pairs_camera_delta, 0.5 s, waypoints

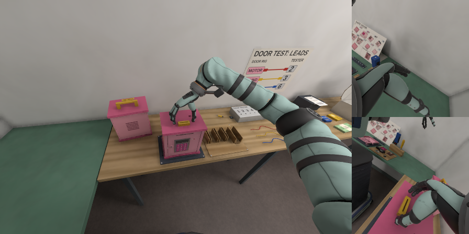R 31 13 461, 2 88 47, -99 8 -10, 62, tips 13 2 104, 20 77 105, 5 77 105. L -485 3 151, -60 -6 80, 56 -75 36, 81, tips 13 10 103, 18 -89 104, 3 -89 105. Base. Head -10 32. Camera 528, 3 -75 -67

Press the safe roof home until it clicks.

R: position x=+0 y=-10 z=-8 grip=-1 thumb thumb_x=+0 thumb_y=+0 thumb_z=+0 index index_x=+0 index_y=+0 index_z=+0 middle middle_x=+0 middle_y=+0 middle_z=+0 | L: position x=+0 y=+0 z=+0 | base forward=+0 left=+0 turn_left=+0.0
